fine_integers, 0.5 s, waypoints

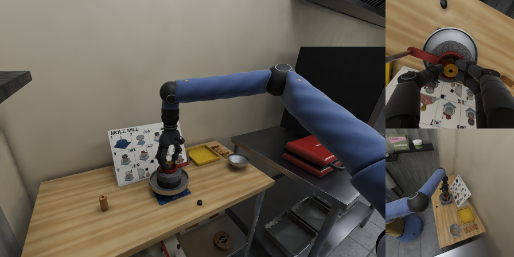R 831 -17 167, 1 1 -100, -31 95 0, 23, tips 0 -23 176, 15 21 177, -15 22 178. Base. Camera 147 287 666, 78 -49 -39, -51 -86 5
83118,-1692,16660,-4892,30967,82,2276,0,-2338,17604,1517,2142,17739,-1517,2234,17788,0,0,0

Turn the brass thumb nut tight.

83033,-1598,16808,8975,30021,-42,784,0,-1020,17097,1517,1227,17434,-1517,1121,17398,6,3,-2
